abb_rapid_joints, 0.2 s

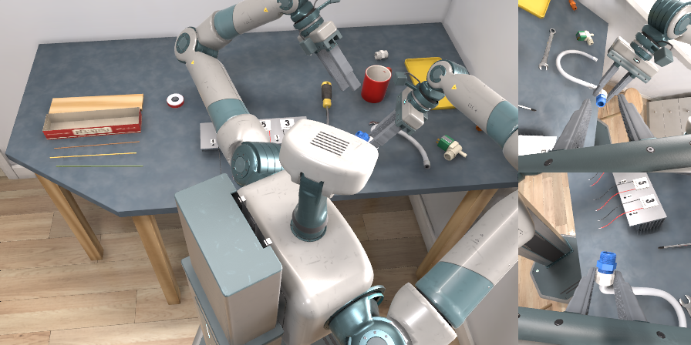R joints 116 -5 -100 83 -31 74 -58, 394 220 904, -49 21 -85, 65 74 -19, 32. L joints 149 89 -100 127 -46 81 -125, 371 322 1040, 33 -64 -70, -7 -75 65, 48. Torso joints 463. Base. Camera -238 -345 1833, 28 53 -80, 89 -46 0
T_ROB_R: MoveAbsJ [115.8,-5.4,-99.7,82.9,-31.2,74.0,-58.3], vmax, fine, tool0;
T_ROB_R: g_MoveTo 31.9;
T_ROB_L: MoveAbsJ [148.7,88.9,-99.9,127.4,-45.5,81.2,-124.5], vmax, fine, tool0;
T_ROB_L: g_MoveTo 48.1;
Set_torso [462.8];
Set_base [0.0,0.0,0.0];

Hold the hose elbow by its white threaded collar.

T_ROB_R: MoveAbsJ [111.2,-5.5,-96.8,74.2,-24.7,81.4,-59.9], vmax, fine, tool0;
T_ROB_R: g_MoveTo 0.0;
T_ROB_L: MoveAbsJ [146.9,88.1,-100.5,131.4,-48.5,75.7,-121.0], vmax, fine, tool0;
T_ROB_L: g_MoveTo 45.5;
